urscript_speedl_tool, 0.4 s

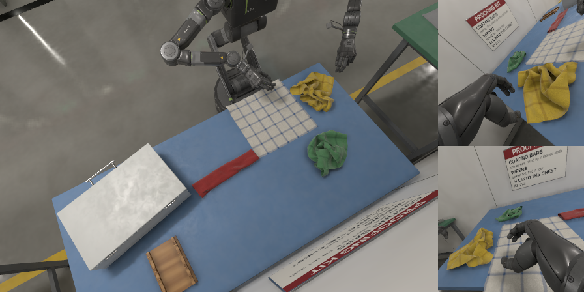R 197 1050 778, 81 57 9, 22 -16 -96, 44, tips 15 17 124, 24 76 125, 6 76 125, -10 40 66, -21 39 59. L 549 1067 866, -6 95 -30, 11 31 95, 44, tips 15 -17 124, 24 -76 125, 6 -77 125, -10 -40 66, -21 -39 60. Base. Camera 2019, -6 92 38, 100 6 0

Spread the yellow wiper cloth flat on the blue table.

speedl(in_tool([0.000, 0.000, 0.000, 0.00, -0.01, 0.00]), a=5) # right
rq_move(138) # right
set_thumb([0.000, 0.000, 0.000]) # right
set_index([0.000, 0.000, 0.000]) # right
set_middle([0.000, 0.000, 0.000]) # right
set_ring([0.000, 0.000, 0.000]) # right
set_little([0.000, 0.000, 0.000]) # right
speedl(in_tool([-0.032, 0.040, 0.026, 0.10, 0.10, 0.44]), a=5) # left
rq_move(142) # left
set_thumb([0.000, -0.006, -0.001]) # left
set_index([0.000, 0.000, 0.000]) # left
set_middle([0.000, 0.000, 0.000]) # left
set_ring([0.000, 0.000, 0.000]) # left
set_little([0.000, 0.000, 0.000]) # left
set_base([0.000, 0.000, 0.000])
